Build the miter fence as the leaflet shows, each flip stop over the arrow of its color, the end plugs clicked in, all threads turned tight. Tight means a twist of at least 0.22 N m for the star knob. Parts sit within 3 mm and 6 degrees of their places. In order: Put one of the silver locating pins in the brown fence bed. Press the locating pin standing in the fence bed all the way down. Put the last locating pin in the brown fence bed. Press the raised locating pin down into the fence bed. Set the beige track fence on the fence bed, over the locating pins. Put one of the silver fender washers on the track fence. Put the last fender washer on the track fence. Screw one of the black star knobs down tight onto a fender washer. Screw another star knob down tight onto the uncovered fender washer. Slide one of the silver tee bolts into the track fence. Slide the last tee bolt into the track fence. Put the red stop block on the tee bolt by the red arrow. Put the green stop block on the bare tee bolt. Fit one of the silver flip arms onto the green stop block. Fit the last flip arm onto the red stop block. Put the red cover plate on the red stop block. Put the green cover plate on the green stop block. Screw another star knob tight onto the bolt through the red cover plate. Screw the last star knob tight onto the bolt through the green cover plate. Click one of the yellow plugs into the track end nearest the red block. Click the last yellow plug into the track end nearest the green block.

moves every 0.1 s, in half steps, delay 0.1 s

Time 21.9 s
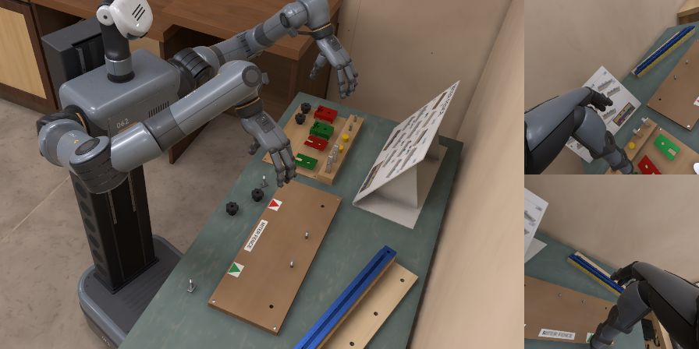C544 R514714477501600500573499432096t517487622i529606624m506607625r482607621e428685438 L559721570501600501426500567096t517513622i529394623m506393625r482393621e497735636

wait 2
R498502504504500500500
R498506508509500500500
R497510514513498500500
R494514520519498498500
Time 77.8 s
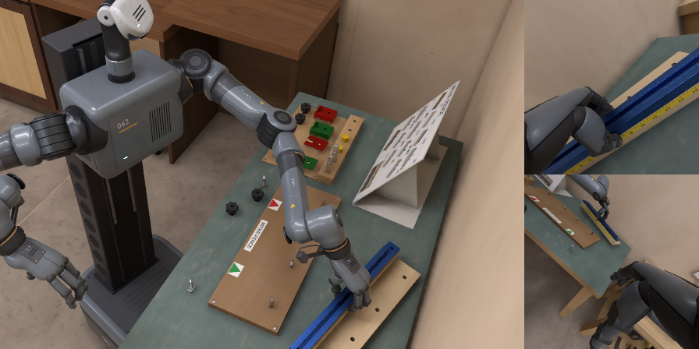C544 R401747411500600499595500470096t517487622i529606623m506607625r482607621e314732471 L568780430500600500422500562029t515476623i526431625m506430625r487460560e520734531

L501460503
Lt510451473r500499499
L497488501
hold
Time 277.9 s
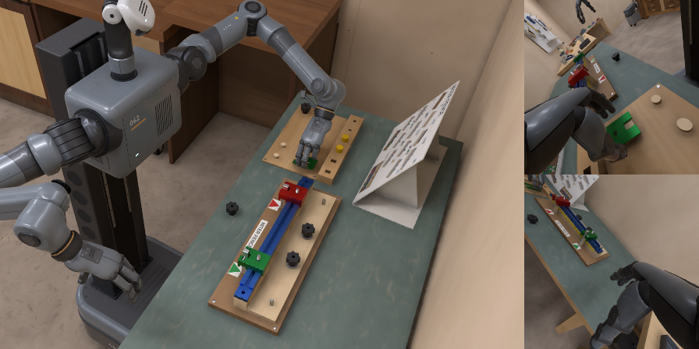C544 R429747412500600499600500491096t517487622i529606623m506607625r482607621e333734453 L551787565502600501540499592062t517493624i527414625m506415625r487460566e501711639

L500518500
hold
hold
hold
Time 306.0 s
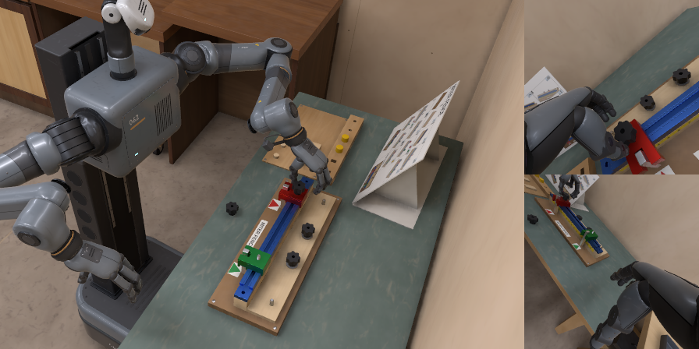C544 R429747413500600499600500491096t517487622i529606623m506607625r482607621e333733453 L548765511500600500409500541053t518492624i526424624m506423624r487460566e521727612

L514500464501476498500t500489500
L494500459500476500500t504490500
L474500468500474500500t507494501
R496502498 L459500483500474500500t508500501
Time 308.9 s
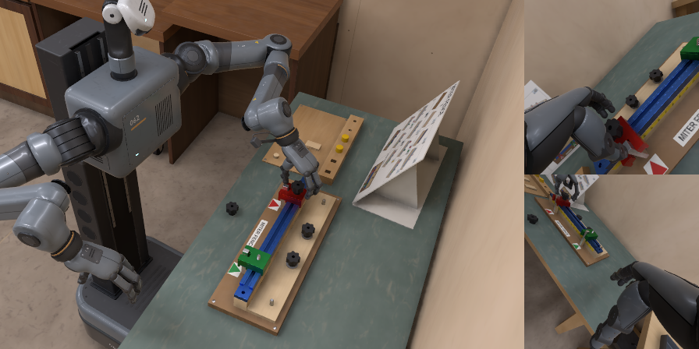C544 R429747412500600499600500491096t517487622i529606623m506607625r482607621e333734453 L540766509501600501421501562064t517493624i527413624m506413624r487460566e520725614

L501500503500536500500
L499500502500536500500
L500500500500536500500
L500500500500536500500
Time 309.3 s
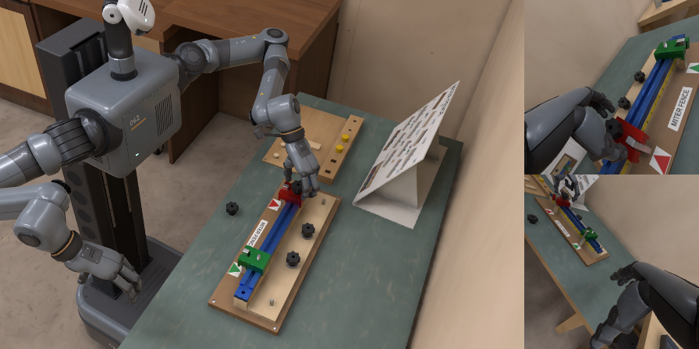C544 R429747412500600499600500491096t517487622i529606623m506607625r482607621e333734453 L540766509501600500441500581064t517493624i527413624m506413624r487460566e518723619

L502500501500536500500
L502500501500536500500
L500500500500536500500
L500500500500536500500
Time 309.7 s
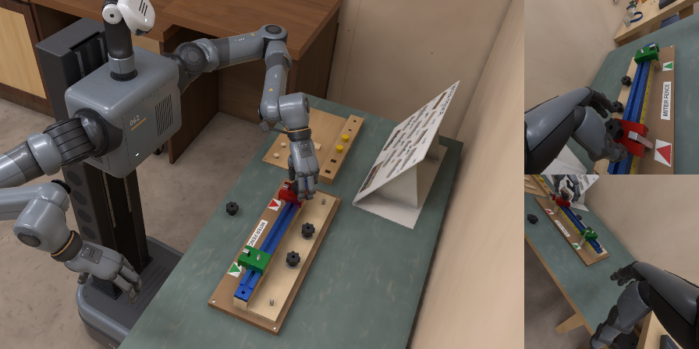C544 R429747412500600499600500491096t517487622i529606623m506607625r482607621e333734453 L540765509501600500466500594064t517493624i527413624m506413624r487460566e517721620

L500498500500536500500
L499500502500536500500
L502500501502536501500
L502500501502536501500
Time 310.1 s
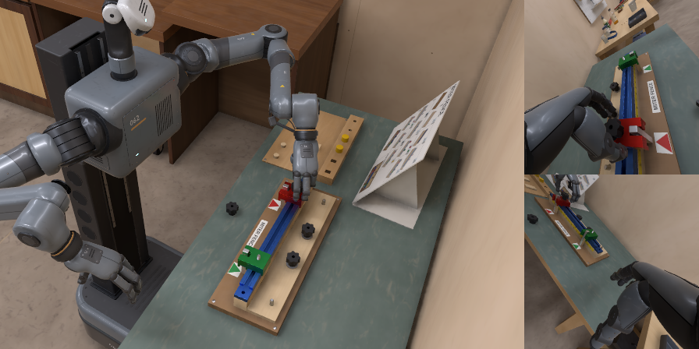C544 R429747412500600499600500491096t517487622i529606623m506607625r482607621e333734453 L540766509501600500492500600064t517493624i527413624m506413624r487460566e517720620

Re500502500 L500500500500538500500e507500486
L500500500500536500500
L500500500500536500500
L500500500500534500500
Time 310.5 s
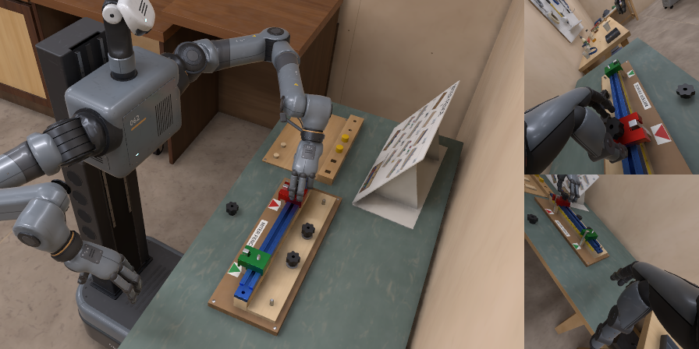C544 R429747412500600499600500491096t517487622i529606623m506607625r482607621e333734453 L540765509501600500519500598064t517493624i527413624m506413624r487460566e519720617

L500504500500532500500
L500512500500520500500
L500524500500510500500
L501530503
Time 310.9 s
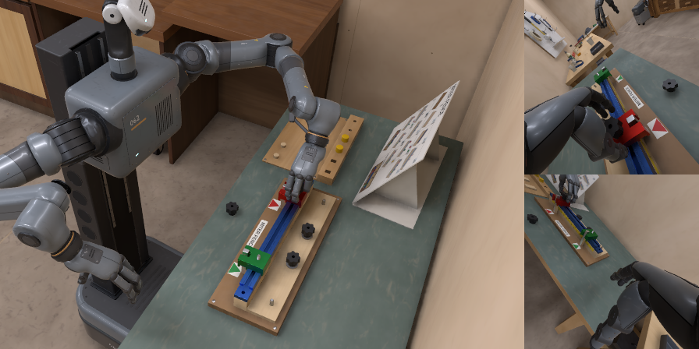C544 R429747412500600499600500491096t517487622i529606623m506607625r482607621e333734453 L540767509501600499538500593064t517493624i527413624m506413624r487460566e521723613

L499530502
L500518500
L500506500
hold
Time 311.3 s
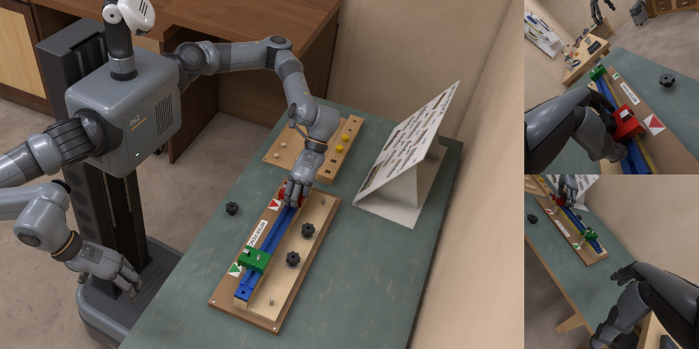C544 R429747412500600499600500491096t517487622i529606623m506607625r482607621e333734453 L540772509501600499539500592064t517493624i527413624m506413624r487460566e521726613

hold
Lt500495500i499506500m500505500
hold
Lt500495500m500505500
Lt500496500i500505500m500505500
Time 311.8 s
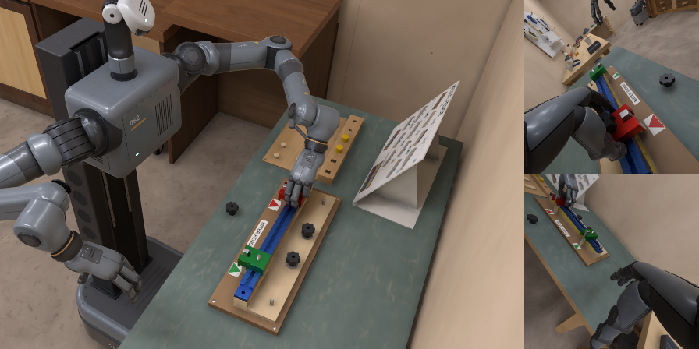C544 R429747412500600499600500491096t517487622i529606623m506607625r482607621e333734453 L540772509501600499539500592056t517490624i527418624m506417624r487460566e521726613

Lt500496500i500505500m500505500
Li500505500m500505500
Lt500496500i500501500m500505500
Li500501500m500502500
Lt501487498i500506499m500506498r500500498
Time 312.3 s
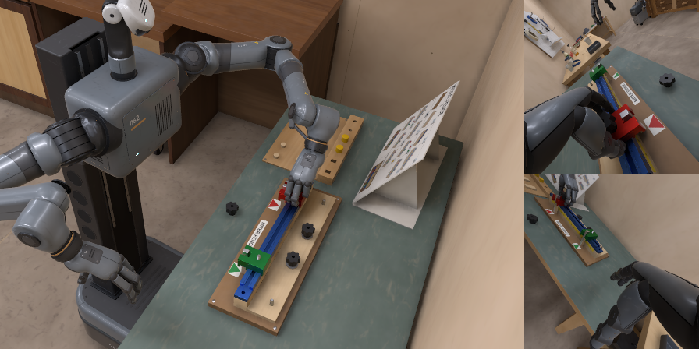C544 R429747412500600499600500491096t517487622i529606623m506607625r482607621e333734453 L540772509501600499539500592048t517486624i526422624m506423625r487460566e521726613

Lt502477496i499511499m500510497r500500497
Lt502474494i499513498m500512496
L500500500t502473494i499515498m500514497r500500497
Lr500500497
hold
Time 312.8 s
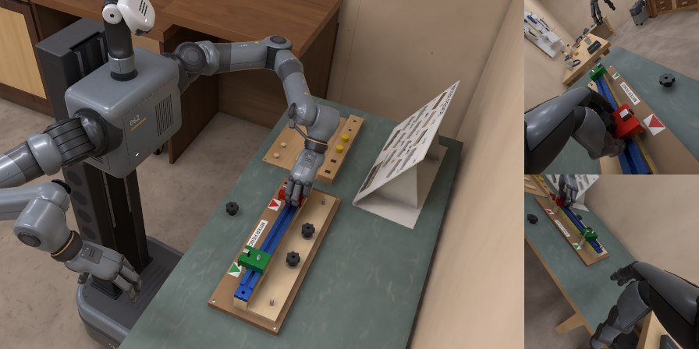C544 R429747412500600499600500491096t517487622i529606623m506607625r482607621e333734453 L540773510501600499539500592044t517484623i526423625m506423624r487460563e521726613

Lm500514496r500500497
hold
hold
L501500503r500499498
L502500505
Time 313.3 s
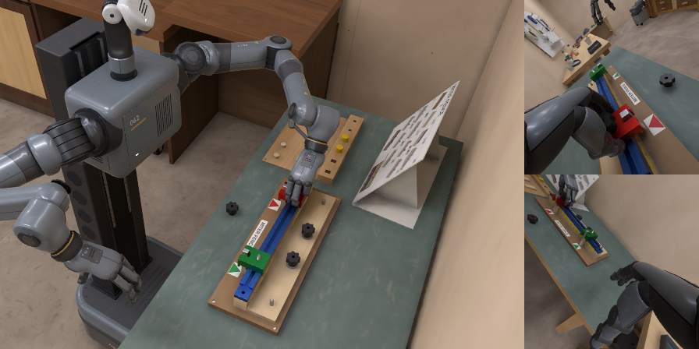C544 R429747412500600499600500491096t517487622i529606623m506607625r482607621e333734453 L540772509501600499539500592044t517484624i526424625m506424625r487460559e521726613

hold
Lr500499499
hold
hold
hold
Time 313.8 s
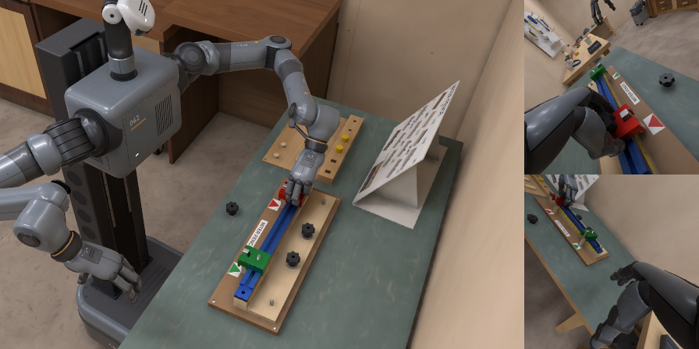C544 R429747412500600499600500491096t517487622i529606623m506607625r482607621e333734453 L540772510501600499539500592044t517484624i526424625m506424625r487458557e521725613

L501500503
L503500504
hold
hold
hold
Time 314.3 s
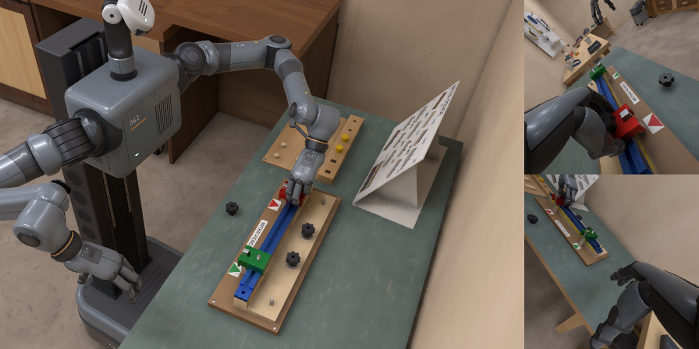C544 R429747412500600499600500491096t517487622i529606623m506607625r482607621e333734453 L540772510501600499539500592044t517484624i526424625m506424625r487458557e521725613

hold
hold
L498500499
hold
L499500497
hold
hold
R500500500
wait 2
Lt501486498i499507499m500507498
Lt501500500i500501500m500501500
Lt500501500i500499500m500499500
Lt500501500i500498500m500498500
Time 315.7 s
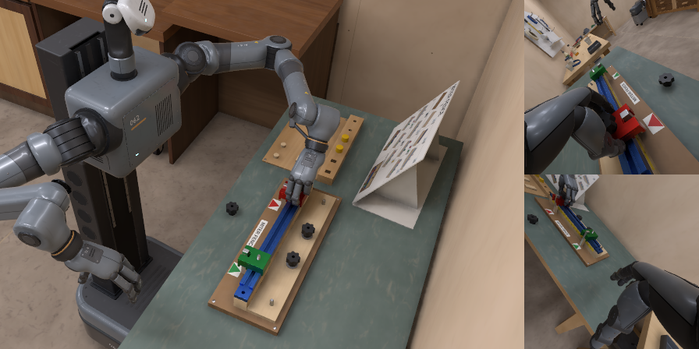C544 R429747412500600499600500491096t517487622i529606623m506607625r482607621e333734453 L540772510501600499539500592046t517486624i526424625m506424625r487458557e521725613

Lt500501500i500497500m500497500
Lt500501500i500497500m500497500
Lt500507500i501492500m500492500r500501503
Lt500506500r500501505
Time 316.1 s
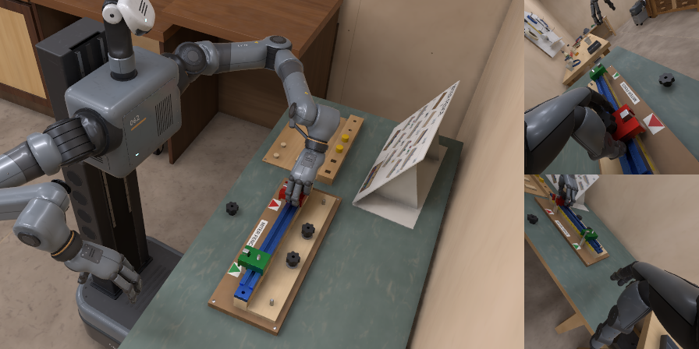C544 R429747412500600499600500491096t517487622i529606623m506607625r482607621e333734453 L540772510501600499539500592052t517488624i527421625m506420625r487458557e521725613

Lt500504500r500501505
Lr500501506
hold
Lr500500504
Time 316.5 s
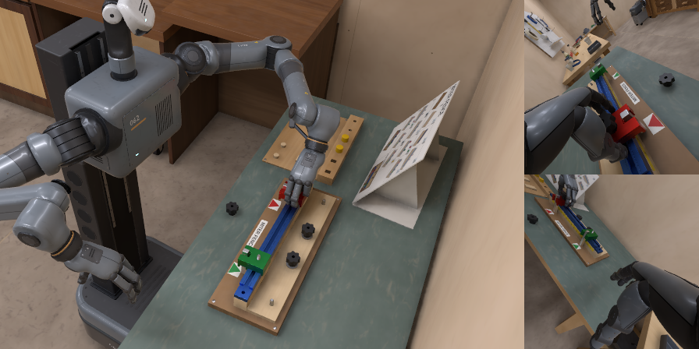C544 R429747412500600499600500491096t517487622i529606623m506607625r482607621e333734453 L540772510501600499539500592063t517493624i527414625m506414625r487460564e521725613

hold
Lr500500501
hold
L500492500
L498476499
L499466497500498500500
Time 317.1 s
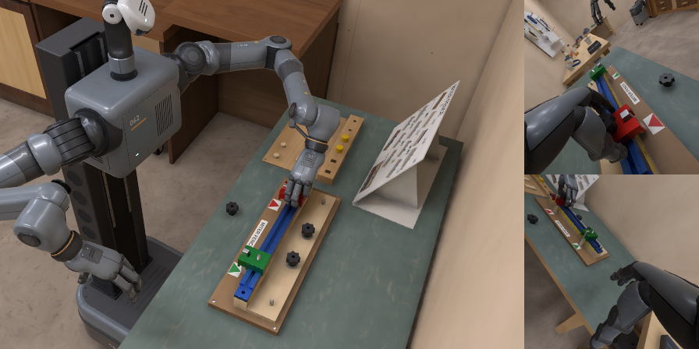C544 R429747412500600499600500491096t517487622i529606623m506607625r482607621e333734453 L540772510501600499539500592063t517493624i527414625m506414625r487460567e521725613

L500466500500494500500
L500476500500486500500
L500490500500474500500e493478519
L500498500500468500500e490480524
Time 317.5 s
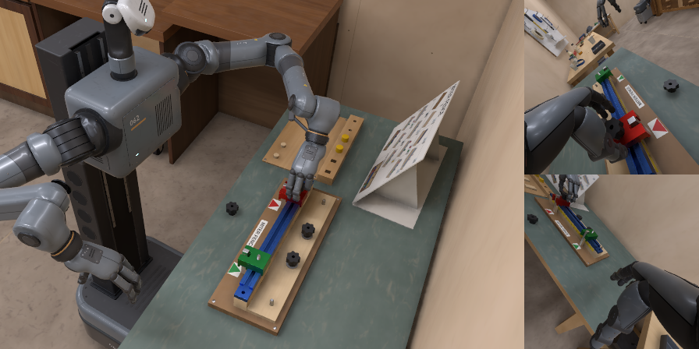C544 R429747412500600499600500491096t517487622i529606623m506607625r482607621e333734453 L540765509501600499534500594063t517493624i527414625m506414625r487460567e521723614

L500500500500464500500
L498500499500464500500
L500500500500464500500
L499500502500464500500
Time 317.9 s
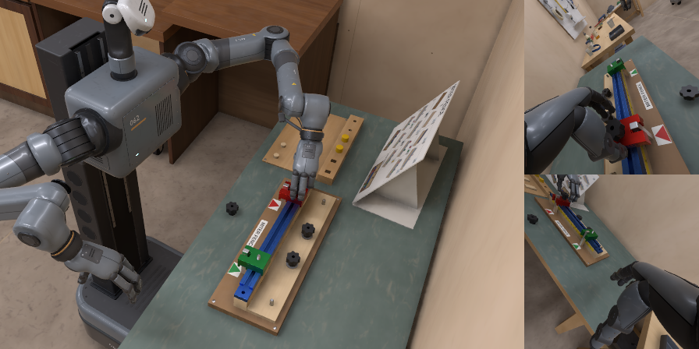C544 R429747412500600499600500491096t517487622i529606623m506607625r482607621e333734453 L540765509501600500508500600063t517493624i527414625m506414625r487460567e519719618

L499500502500464500500
L498500499498464499500
L500500500498464499500
L500500500500464500500
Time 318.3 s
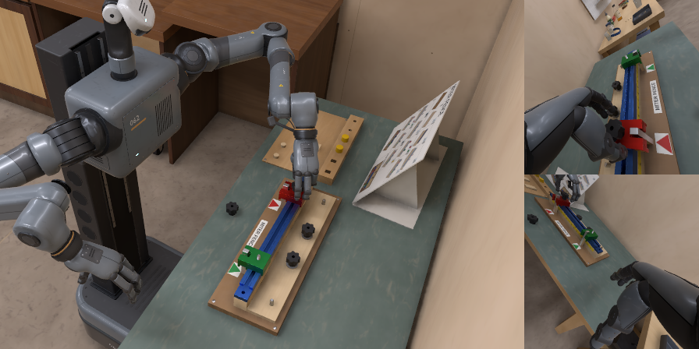C544 R429747412500600499600500491096t517487622i529606623m506607625r482607621e333734453 L540765510501600500481501598063t517493624i527414625m506414625r487460567e517718620

L500500500500464500500
L498500499500462500500
L498500499500462500500
L500500500500464500500
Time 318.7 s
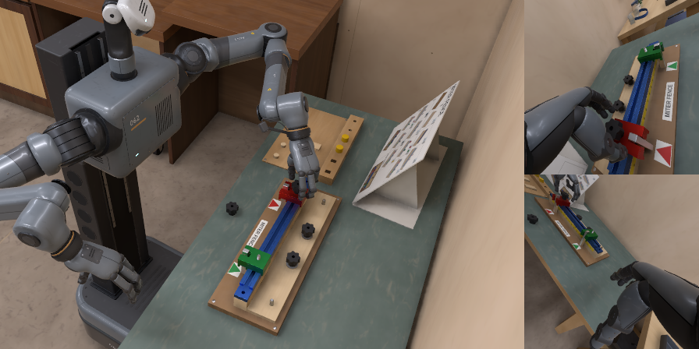C544 R429747412500600499600500491096t517487622i529606623m506607625r482607621e333734453 L540765510501600500455501589063t517493624i527414625m506414625r487460567e517719620

L500500500500464500500
L500500500500464500500
L500500500500464500500
L500500500500464500500
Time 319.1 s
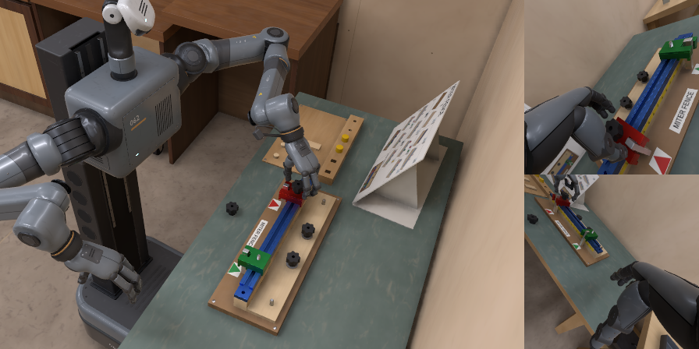C544 R429747412500600499600500491096t517487622i529606623m506607625r482607621e333734453 L540765510501600500432501573063t517493624i527414625m506414625r487460567e519722618

L500500500500464500500e512502477
L498500499500464500500
L500498500500464500500
L500500500500464500500
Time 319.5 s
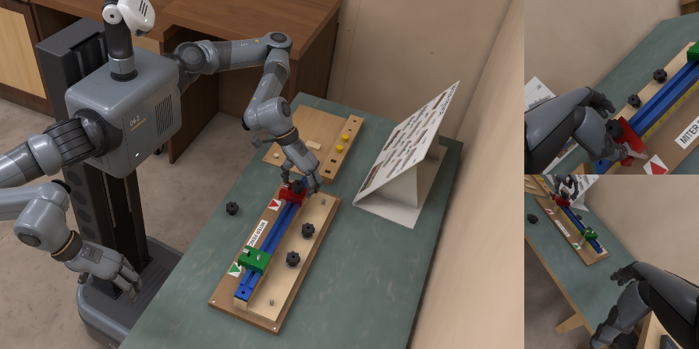C544 R429747412500600499600500491096t517487622i529606623m506607625r482607621e333734453 L540765510501600500415501552063t517493624i527414625m506414625r487460567e521724613

L500500500500464500500
L500500500502464501500
L500500500502464501500
L500500500500466500500
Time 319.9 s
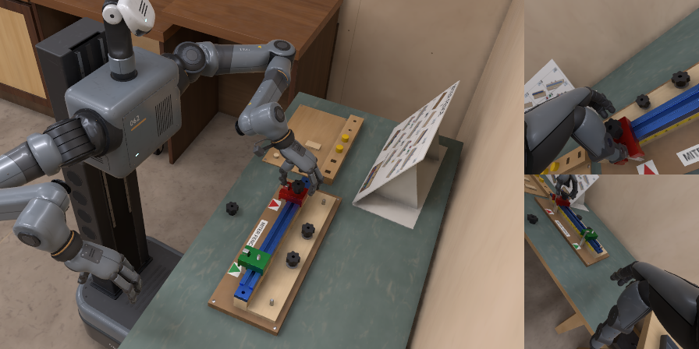C544 R429747412500600499600500491096t517487622i529606623m506607625r482607621e333734453 L540765510500600500404500527063t517493624i527414625m506414625r487460567e523726606

L500500500500468500500
L500500500500472500500
L500500500501480498500
L500500500501490498500
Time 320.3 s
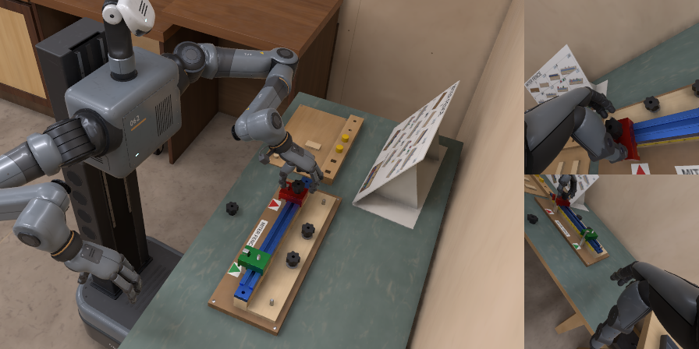C544 R429747412500600499600500491096t517487622i529606623m506607625r482607621e333734453 L540765510500600500400500502063t517493624i527414625m506414625r487460567e525729599

hold
hold
Lt500495500i500505500m500505500
Lt500490500
Lt500496500m500505500
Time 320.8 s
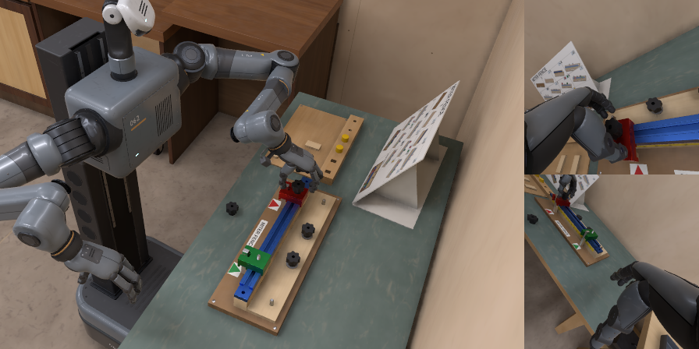C544 R429747412500600499600500491096t517487622i529606623m506607625r482607621e333734453 L540765510501600501400501498062t517493624i527415625m506415625r487460567e525729598

Lt500496500i500505500m500505500
Lt500501500i500501500m500501500
Lt501494499i500503499m500503499r500500499
Lt500499500i500502500m500502500r500500501
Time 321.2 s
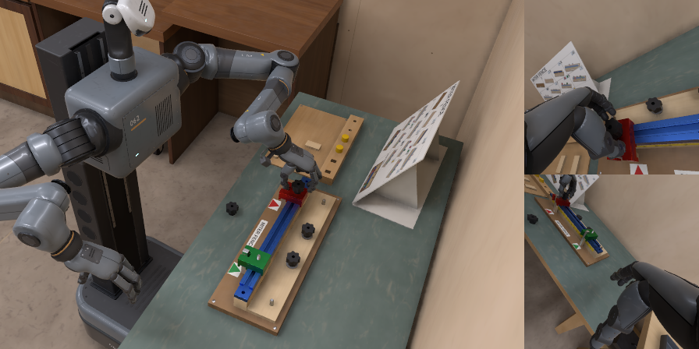C544 R429747412500600499600500491096t517487622i529606623m506607625r482607621e333734453 L540765509501600501400501498049t517487624i526421625m506421625r487460567e525729598

Lt500496500i500503500m500503500r500500499
Lt501487499i499508500m500507499r500500498
Lt500495500i500502500m500502500r500500499
Lt500502500i500499500m500499500r500500501
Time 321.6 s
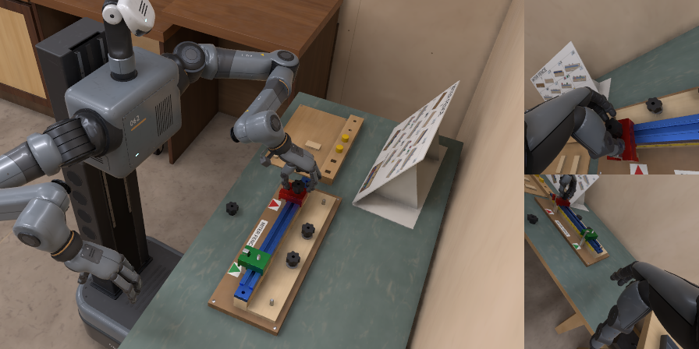C544 R429747412500600499600500491096t517487622i529606623m506607625r482607621e333734453 L540765509501600501400501498041t517481624i526424625m506424624r487460566e525729598

hold
hold
hold
hold
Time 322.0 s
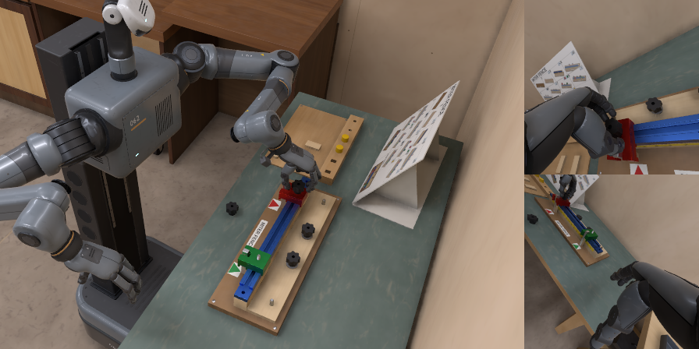C544 R429747412500600499600500491096t517487622i529606623m506607625r482607621e333734453 L540765510501600501400501498043t517483624i526424625m506423624r487460567e525729598

Lt500495500i500505500m500504500
hold
L500500500500502500500t500495500m500504500
Lt500496500i500505500m500504500
L500500500499502502500t500496500i500505500m500504500
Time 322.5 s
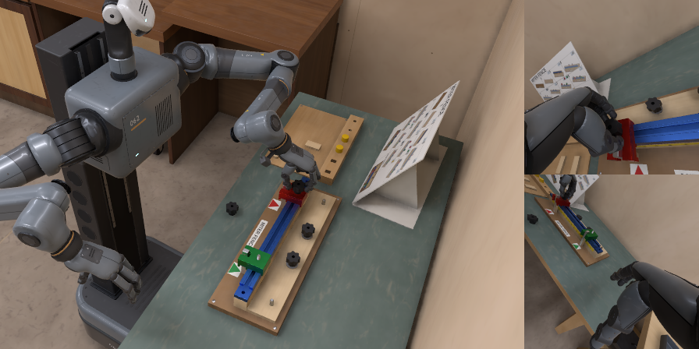C544 R429747412500600499600500491096t517487622i529606623m506607625r482607621e333734453 L540765509501600501400501499034t517478624i526428625m506428624r487460567e525729598

L500500500499506502500t500496500i500505500m500504500
L499500502500522500500t500501500i500502500m500499500
L499500502500542500500t500495499m500502500r500500499
L499500502500566500500t500489498i500504499m500504499r500500497e481478567
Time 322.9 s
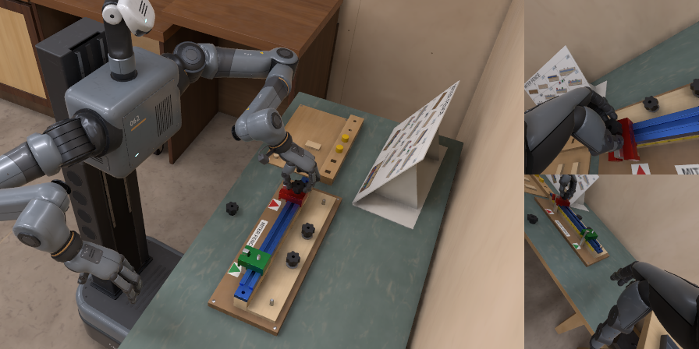C544 R429747412500600499600500491096t517487622i529606623m506607625r482607621e333734453 L540765509500600501401500511031t517477624i525432625m506429625r487460567e525729600

L499500502500582500500t500485496i500506498m500507498
L499500502500590500500r500500497
L499500502500592500500t500486496i499507498m500509497r500500497
Re500498500 L500500500499590502500t500486497r500500497e476464546
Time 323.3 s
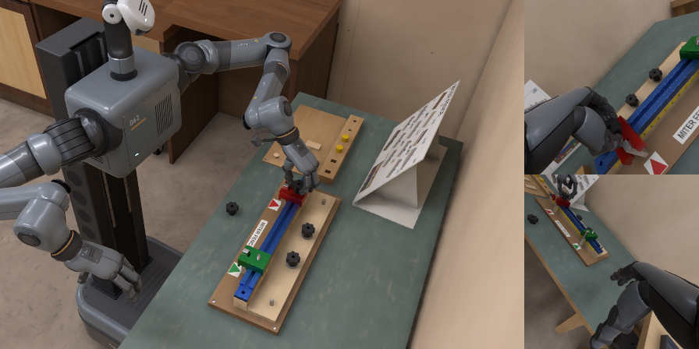C544 R429747412500600499600500491096t517487622i529606623m506607625r482607621e333734453 L539765510501600501425500566028t517475623i525433624m506430625r487460563e520724614

L502500501497588501500r500500497
L502498501497576501500r500500497
L502498501497558501500
L503498499498532499500r500499497
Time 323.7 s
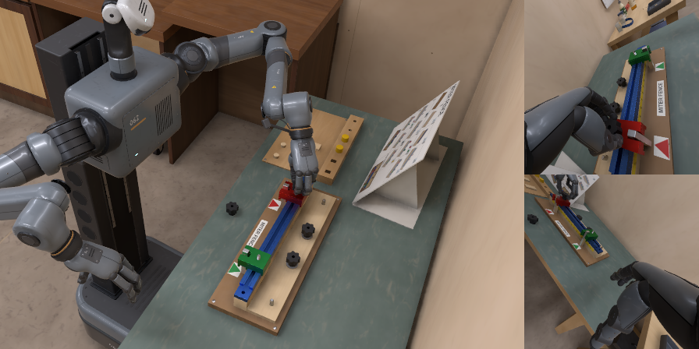C544 R429747412500600499600500491096t517487622i529606623m506607625r482607621e333734453 L539765510501600500475500597028t517476623i525433624m506430624r487460560e517718621

L501498498500512500500
hold
Lm500507498r500499499
L503500499500504500500
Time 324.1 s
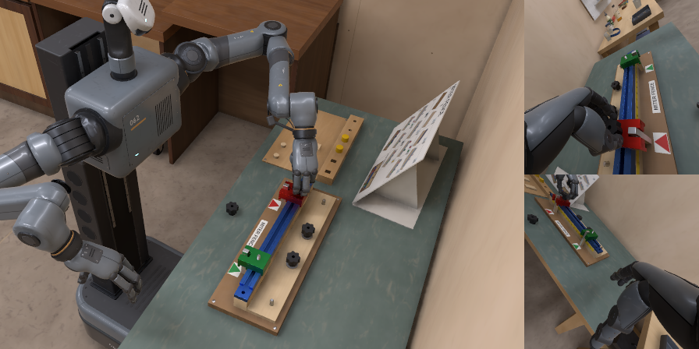C544 R429747412500600499600500491096t517487622i529606623m506607625r482607621e333734453 L540765510501600500485500599028t517476623i525434624m506430624r487459557e517717621

L503500499500522500500
L504500500500546500500
L504500500500568500500
L504500500500584500500
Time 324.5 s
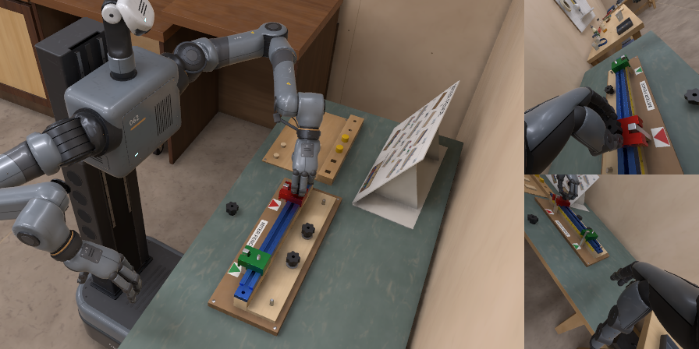C544 R429747412500600499600500491096t517487622i529606623m506607625r482607621e333734453 L540765510501600500508500600028t518476624i525433624m506430624r487458557e518718619

L503500499500590500500
L504500497499592502500
L504500497501594503500
L504500497502590501500e524512414
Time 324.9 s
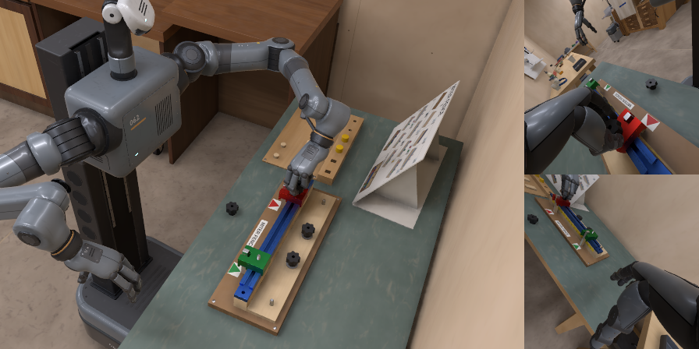C544 R429747413500600499600500491096t517487622i529606623m506607625r482607621e333734453 L540765511500600499568500574027t519476624i525433624m506431624r487458557e523724608

L502500496500576500500t497485497r500499500
L500500496500560500500
L500500496500534500500
hold
